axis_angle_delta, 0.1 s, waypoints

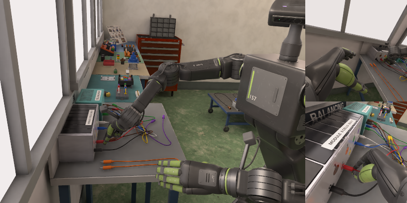R 633 -292 38, 43 -12 -89, -26 -97 0, 0, tips 14 41 123, 16 56 126, 6 44 64, -10 41 57, -22 41 52. L 526 163 191, -2 -85 -53, -96 17 -23, 96, tips 15 12 123, 21 -106 124, 4 -106 125, -13 -107 122, -28 -104 102. Base. Camera 833 653 602, -37 -86 -36, -92 38 6

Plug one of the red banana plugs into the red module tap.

right position: 1.1 0.0 0.2; rotation: 0.03 -0.91 -0.40 0.6; thumb: 0.5 2.6 -1.2; index: 0.6 -2.9 -1.5; middle: 0.0 0.0 0.0; ring: 0.0 0.1 -0.1; little: 0.0 0.0 0.0
left position: 0.1 0.0 0.0; rotation: 0.70 0.71 0.10 0.1
base: 0.0 0.0 0.0
